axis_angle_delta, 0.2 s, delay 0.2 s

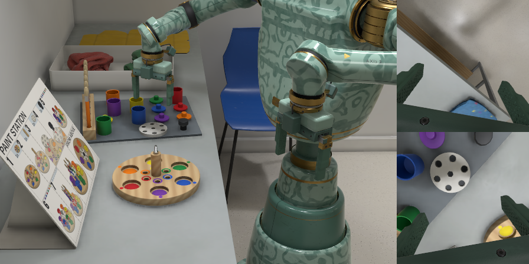R 372 -335 144, 2 1 -100, -53 85 0, 107. L 409 370 272, 1 0 -100, 0 100 0, 110. Base. Camera 1136 1109 843, -49 -75 -45, -84 54 1

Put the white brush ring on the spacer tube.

right position: -1.8 -3.7 -6.0; rotation: -0.03 0.09 1.00 5.5
left position: 0.0 0.0 0.0; rotation: 0.99 0.11 0.09 0.1
base: 0.0 0.0 0.0
